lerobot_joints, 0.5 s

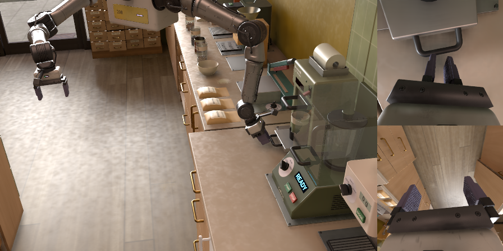R joints 75 5 -78 62 -106 88 14, 615 27 339, 1 8 -100, 65 -76 -5, 94. L joints -18 77 -59 82 -153 42 -15, 56 693 32, -19 51 -84, 93 36 0, 20. Torso joints 628. Base. Camera 1547 1341 1084, -70 -50 -52, -56 83 -4
{"right_j1.pos": 74.5, "right_j2.pos": 4.9, "right_j3.pos": -78.2, "right_j4.pos": 61.9, "right_j5.pos": -106.3, "right_j6.pos": 87.9, "right_j7.pos": 14.4, "right_grip.pos": 100, "left_j1.pos": -17.9, "left_j2.pos": 77.3, "left_j3.pos": -59.5, "left_j4.pos": 82.4, "left_j5.pos": -152.9, "left_j6.pos": 41.6, "left_j7.pos": -15.4, "left_grip.pos": 22, "t1.pos": 627.6, "forward.pos": 0.0, "left.pos": 0.0, "turn_left.pos": 0.0}

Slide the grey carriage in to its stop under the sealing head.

{"right_j1.pos": 74.6, "right_j2.pos": 4.9, "right_j3.pos": -78.2, "right_j4.pos": 61.9, "right_j5.pos": -106.3, "right_j6.pos": 87.9, "right_j7.pos": 14.4, "right_grip.pos": 100, "left_j1.pos": -20.8, "left_j2.pos": 77.3, "left_j3.pos": -60.5, "left_j4.pos": 75.7, "left_j5.pos": -153.2, "left_j6.pos": 33.6, "left_j7.pos": -14.8, "left_grip.pos": 21, "t1.pos": 627.5, "forward.pos": 0.1, "left.pos": 0.0, "turn_left.pos": 0.0}
